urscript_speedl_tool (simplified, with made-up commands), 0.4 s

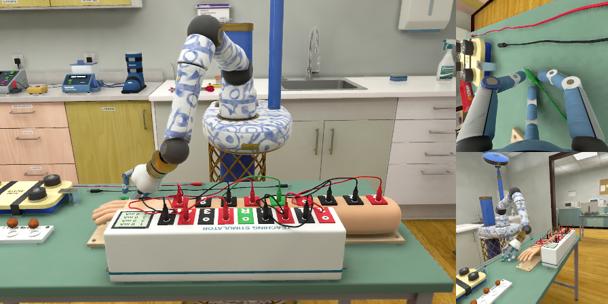R -300 476 947, -63 69 36, 60 72 -33, 24, tips 0 -20 147, 18 10 146, -18 10 147. Base. Camera 1297, -1 34 94, 100 2 0

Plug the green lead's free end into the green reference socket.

speedl(in_tool([0.001, 0.007, 0.009, 0.00, 0.00, 0.00]), a=5)
rq_move(211)
set_thumb([0.000, 0.000, 0.000])
set_index([0.000, 0.000, 0.000])
set_middle([0.002, 0.004, -0.001])
set_base([0.000, 0.000, 0.000])
